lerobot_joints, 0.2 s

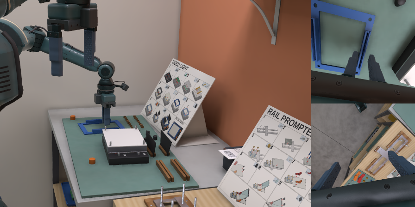R joints 143 59 -103 109 -53 112 -100, 333 -270 444, 0 0 -100, 43 90 0, 110. L joints 66 86 -88 91 88 -69 -157, 367 530 58, 0 0 -100, 30 -95 0, 24. Torso joints 436. Base. Camera 431 -1147 620, 8 96 -28, 100 -7 4
{"right_j1.pos": 143.0, "right_j2.pos": 58.7, "right_j3.pos": -102.7, "right_j4.pos": 109.2, "right_j5.pos": -52.7, "right_j6.pos": 111.6, "right_j7.pos": -100.2, "right_grip.pos": 100, "left_j1.pos": 66.4, "left_j2.pos": 86.3, "left_j3.pos": -87.9, "left_j4.pos": 91.4, "left_j5.pos": 87.8, "left_j6.pos": -68.5, "left_j7.pos": -157.2, "left_grip.pos": 22, "t1.pos": 436.3, "forward.pos": 0.0, "left.pos": 0.0, "turn_left.pos": 0.0}

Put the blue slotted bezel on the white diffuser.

{"right_j1.pos": 143.0, "right_j2.pos": 58.7, "right_j3.pos": -102.7, "right_j4.pos": 109.2, "right_j5.pos": -52.7, "right_j6.pos": 111.6, "right_j7.pos": -100.2, "right_grip.pos": 100, "left_j1.pos": 64.6, "left_j2.pos": 85.3, "left_j3.pos": -88.9, "left_j4.pos": 90.3, "left_j5.pos": 87.6, "left_j6.pos": -65.6, "left_j7.pos": -156.7, "left_grip.pos": 22, "t1.pos": 436.3, "forward.pos": -0.1, "left.pos": 0.0, "turn_left.pos": 0.0}
